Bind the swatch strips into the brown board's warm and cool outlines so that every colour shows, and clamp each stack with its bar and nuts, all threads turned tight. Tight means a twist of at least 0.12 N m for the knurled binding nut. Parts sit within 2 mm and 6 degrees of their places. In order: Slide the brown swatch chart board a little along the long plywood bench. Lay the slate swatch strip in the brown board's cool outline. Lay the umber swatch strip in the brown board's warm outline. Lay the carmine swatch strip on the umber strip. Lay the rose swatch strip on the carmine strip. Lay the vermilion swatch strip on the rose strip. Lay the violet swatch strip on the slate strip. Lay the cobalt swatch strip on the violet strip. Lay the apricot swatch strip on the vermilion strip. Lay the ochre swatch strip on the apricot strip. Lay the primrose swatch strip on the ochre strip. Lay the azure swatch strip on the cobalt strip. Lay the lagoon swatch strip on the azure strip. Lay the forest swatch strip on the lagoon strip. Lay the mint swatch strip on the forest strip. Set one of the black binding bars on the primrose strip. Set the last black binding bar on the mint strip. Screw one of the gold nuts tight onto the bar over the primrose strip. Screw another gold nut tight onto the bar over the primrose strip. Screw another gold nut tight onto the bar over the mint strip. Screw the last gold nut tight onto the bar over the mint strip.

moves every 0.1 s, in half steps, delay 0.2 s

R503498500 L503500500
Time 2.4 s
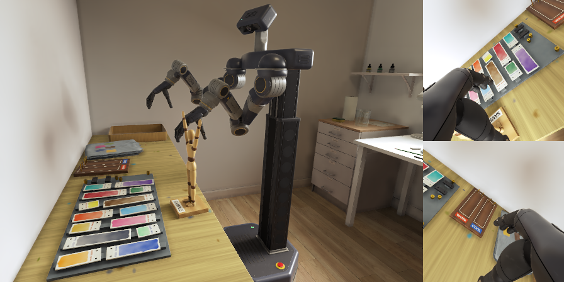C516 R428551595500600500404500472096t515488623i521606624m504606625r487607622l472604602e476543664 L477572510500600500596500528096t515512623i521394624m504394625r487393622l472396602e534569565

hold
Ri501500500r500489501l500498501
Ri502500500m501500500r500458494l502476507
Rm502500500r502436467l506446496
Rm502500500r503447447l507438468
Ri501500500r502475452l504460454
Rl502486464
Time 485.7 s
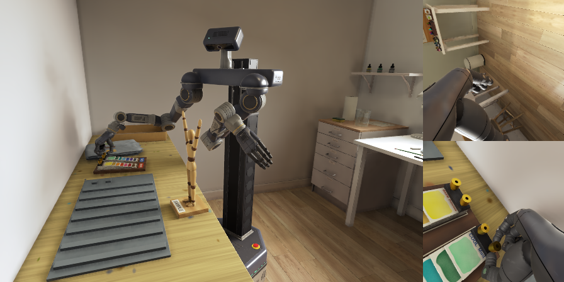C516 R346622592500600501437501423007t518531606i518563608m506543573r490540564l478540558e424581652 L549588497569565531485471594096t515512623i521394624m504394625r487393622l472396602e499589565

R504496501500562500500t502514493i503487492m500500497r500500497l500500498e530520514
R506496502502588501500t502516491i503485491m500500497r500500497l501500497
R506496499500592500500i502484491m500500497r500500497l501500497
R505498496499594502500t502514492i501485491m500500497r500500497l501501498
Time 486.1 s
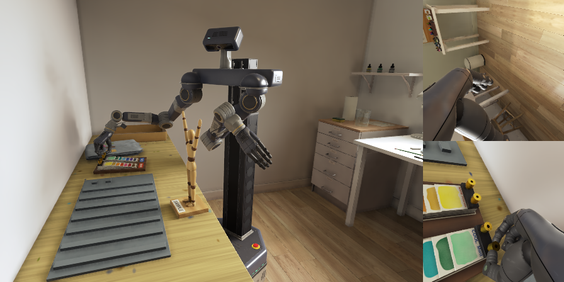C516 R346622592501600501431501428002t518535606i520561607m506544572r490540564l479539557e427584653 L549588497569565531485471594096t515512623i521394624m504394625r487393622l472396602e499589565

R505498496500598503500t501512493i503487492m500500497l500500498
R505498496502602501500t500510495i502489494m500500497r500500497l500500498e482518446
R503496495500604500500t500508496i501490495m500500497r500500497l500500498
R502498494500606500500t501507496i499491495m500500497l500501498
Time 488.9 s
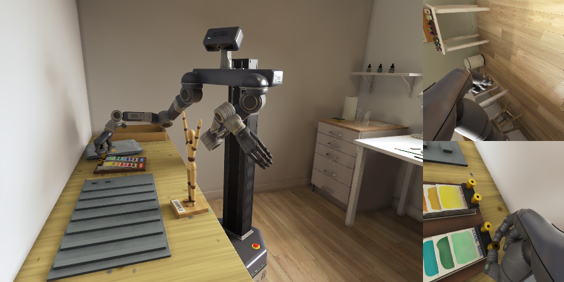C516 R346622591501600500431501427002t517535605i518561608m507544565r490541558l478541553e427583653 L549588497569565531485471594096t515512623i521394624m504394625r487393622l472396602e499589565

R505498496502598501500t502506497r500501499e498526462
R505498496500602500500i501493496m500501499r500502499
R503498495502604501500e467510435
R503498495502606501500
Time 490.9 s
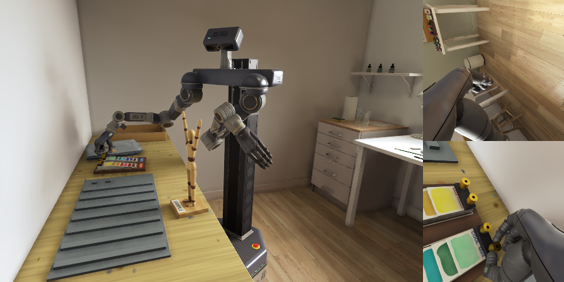C516 R346622591501600501448501414003t518534606i518561608m507544573r490540565l479539559e422578653 L549588497569565531485471594096t515512623i521394624m504394625r487393622l472396602e499589565

R506498502500588500500t502514492i503487492
R504496501500596500500t502512493m500500497r500500497l501500497
R506496499502596501500t502512494i503487494m500500497r500500497
R507496497502598501500t501511494i500488494m500500497l501501498
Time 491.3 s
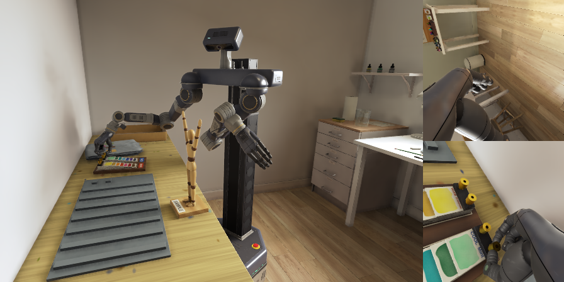C516 R346622591501600500421501438002t518535606i519561607m507544571r490540563l479539557e428585652 L549588497569565531485471594096t515512623i521394624m504394625r487393622l472396602e499589565

R506496495502602501500t501509495i499490495m500500497r500500497l500500498
R505498496502604501500t501508496i499491495m500500497r500500497l500500498e469510436
R504498498502606501500t501506497i501492496m500500497l500500498
R502496497502606501500t501505497i501494496m500500497r499501497l500501498e447486423
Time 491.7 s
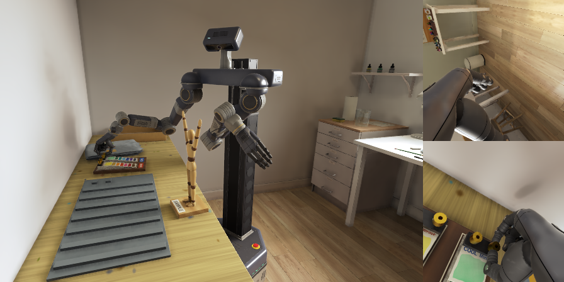C516 R347622591501600500402501518002t517535606i518560608m507544567r491540560l479539554e426591641 L549588496569565531485471594096t515512623i521394624m504394625r487393622l472396602e499589565

R502496497502586501500t501503498i501496498m500500499r500500499l500500499
R502496497502542501500t500501500i500499500m500500502r500500501l500500501
R503496500500490500500t500499500i500502500
R502496501500438500500t500497500i499503500
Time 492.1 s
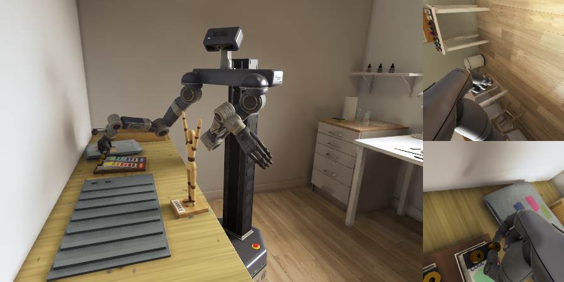C516 R347622591500600500427500568003t517534606i518560608m507544564r490540558l479540552e418589629 L549588496569565531485471594096t515512623i521394624m504394625r487393622l472396602e499589565

R502498501500408500500e542510569
R502498501500398500500i500502500
R502498501500396500500m500500501r500500501l500500501e536494567
R500498500500394500500t500499501m500500504r500500502l500499503
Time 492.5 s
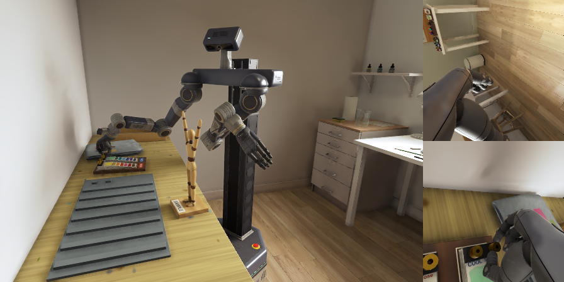C516 R347622591501600500404501526007t517532606i518563608m507544567r491540559l479540554e426591641 L549588497569565531485471594096t515512623i521394624m504394625r487393622l472396602e499589565

R499498502500396500500m500500505l500499504
R499498502497402500500m500500505r500500502
R499498502497404500500t500503500i500497500m500500504r499500505l500500503
R499496502498406499500t501508497i501493497m500500501r499500503l501501501
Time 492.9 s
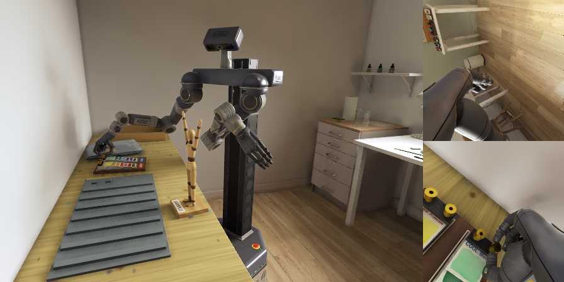C516 R346622591501600501413501451008t517531607i518564608m507544571r491540561l478539557e428585651 L549588497569565531485471594096t515512623i521394624m504394625r487393622l472396602e499589565

R501496498498412499500t500503500i500496500m500500502r500500504l501500502
R501496498497444500500t501507496i501492496m500500499r500501500l501500500
Rt502513493i503487492m500500497r500500497l500500498
Rt502516490i503485490r500500497l501500497
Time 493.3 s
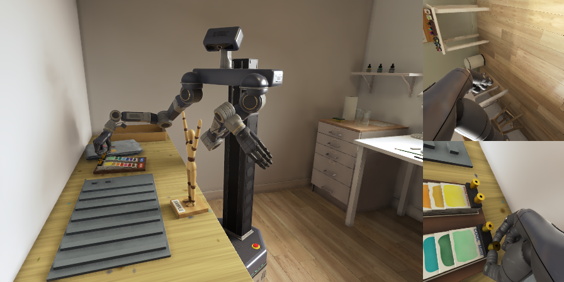C516 R346622591501600500463500407003t517534606i518561608m507543574r490540565l479539559e421579650 L549588496569565531485471594096t515512623i521394624m504394625r487393622l472396602e499589565

R503496500500500500500t502514492i503486492m500500497r500500497
Rt502513493m500500497r500500497l501501498
R507496497500506500500t502511494i498489494m500500497l500500498e501498506
R508498499502538501500t501509495i497490494m500500497r500500497l500500498e520510517
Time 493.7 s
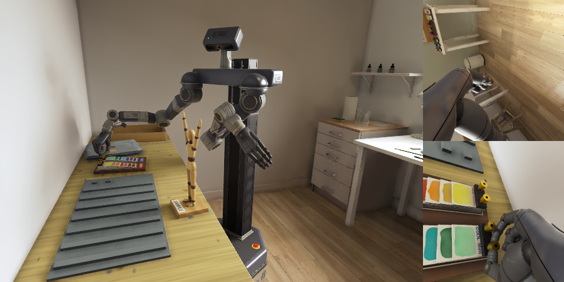C516 R345622591500600500464500407001t518536606i523560608m507544569r490540562l479539556e420578650 L549588497569565531485471594096t515512623i521394624m504394625r487393622l472396602e499589565

R507498500503574500500t502507496i497492495m500500497r500501497l500500498
R506498499500590500500t502506497i499493496m500500497l500501498
R504498498499592502500i501494497m500500497r500501498l500501498
R504498498502594501500t501505498m500501498r500501498l500501498
